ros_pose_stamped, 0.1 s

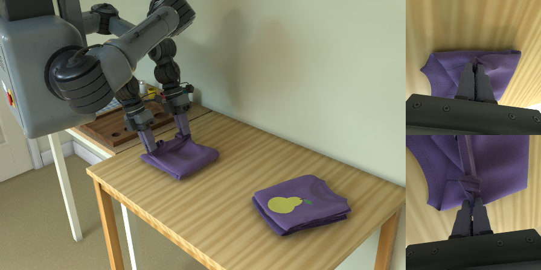R 283 20 66, 16 -29 -94, 20 -92 32, 8. L 426 49 64, 3 -38 -93, 20 -91 37, 7. Base. Camera -208 -1153 777, 45 76 -47, 85 -53 -5
right_pose: {position: {x: 0.2833, y: 0.0205, z: 0.0661}, orientation: {x: 0.979, y: 0.114, z: 0.063, w: 0.156}}
right_gripper: {position: 0.0082}
left_pose: {position: {x: 0.4260, y: 0.0491, z: 0.0642}, orientation: {x: 0.976, y: 0.101, z: -0.006, w: 0.192}}
left_gripper: {position: 0.0069}
base: {forward: 0.0000, left: 0.0000, turn_left: 0.000}

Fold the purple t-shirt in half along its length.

right_pose: {position: {x: 0.2820, y: 0.0270, z: 0.0652}, orientation: {x: 0.981, y: 0.111, z: 0.060, w: 0.149}}
right_gripper: {position: 0.0077}
left_pose: {position: {x: 0.4249, y: 0.0528, z: 0.0629}, orientation: {x: 0.976, y: 0.101, z: -0.006, w: 0.192}}
left_gripper: {position: 0.0048}
